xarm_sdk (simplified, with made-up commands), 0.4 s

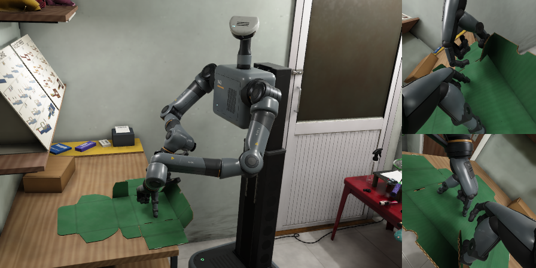R 477 68 52, -9 -1 -100, 99 10 -9, 28, tips 17 16 108, 27 77 109, 6 44 75, -13 41 67. L 548 151 14, 0 -2 -100, -8 100 -2, 71, tips 17 14 121, 29 -104 124, 6 -44 75, -13 -40 67. Base. Camera 974 1405 807, -43 -84 -34, -89 45 4
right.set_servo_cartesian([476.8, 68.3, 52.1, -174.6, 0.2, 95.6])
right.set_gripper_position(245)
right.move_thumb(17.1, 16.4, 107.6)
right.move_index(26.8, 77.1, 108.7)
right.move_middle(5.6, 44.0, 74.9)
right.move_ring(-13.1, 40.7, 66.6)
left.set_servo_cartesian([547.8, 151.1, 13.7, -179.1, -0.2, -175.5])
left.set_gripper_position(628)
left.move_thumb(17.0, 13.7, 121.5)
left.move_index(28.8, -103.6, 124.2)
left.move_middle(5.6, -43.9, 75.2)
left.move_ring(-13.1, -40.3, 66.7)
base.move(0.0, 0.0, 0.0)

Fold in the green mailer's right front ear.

right.set_servo_cartesian([481.1, 68.9, 48.1, -174.5, 0.3, 95.5])
right.set_gripper_position(248)
right.move_thumb(18.5, 15.7, 108.5)
right.move_index(26.6, 76.8, 109.0)
right.move_middle(5.6, 44.0, 75.3)
right.move_ring(-13.1, 40.7, 66.7)
left.set_servo_cartesian([543.9, 151.9, -3.6, -178.5, -1.1, -174.9])
left.set_gripper_position(496)
left.move_thumb(23.0, -6.2, 126.5)
left.move_index(27.8, -96.5, 125.9)
left.move_middle(5.6, -44.0, 75.2)
left.move_ring(-12.9, -39.4, 67.4)
base.move(-0.1, 0.0, 0.0)
